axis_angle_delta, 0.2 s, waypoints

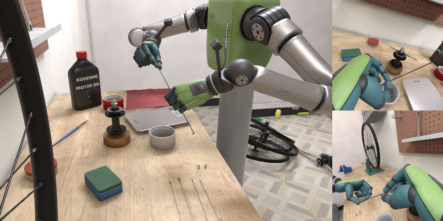R 437 164 245, -14 83 -53, 83 39 40, 0, tips 15 39 124, 16 55 125, 6 44 72, -10 41 63, -21 40 58. L 425 285 159, 11 -76 -64, -99 -14 -1, 0, tips 18 -39 106, 19 -51 108, 7 -44 68, -10 -42 60, -22 -40 54. Camera 743 1043 469, -33 -86 -38, -93 36 0

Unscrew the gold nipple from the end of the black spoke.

right position: 0.2 -0.1 0.0; rotation: 0.14 -0.84 0.53 30.2; thumb: 0.0 0.2 -0.1; index: 0.0 -0.2 -0.1; middle: 0.0 0.0 0.0; ring: 0.0 0.0 0.0; little: 0.0 0.0 0.0
left position: 0.0 0.0 0.0; thumb: 0.1 -0.2 -0.1; index: 0.0 0.2 -0.1; middle: 0.0 0.0 0.0; ring: 0.0 0.0 0.0; little: 0.0 0.0 0.0
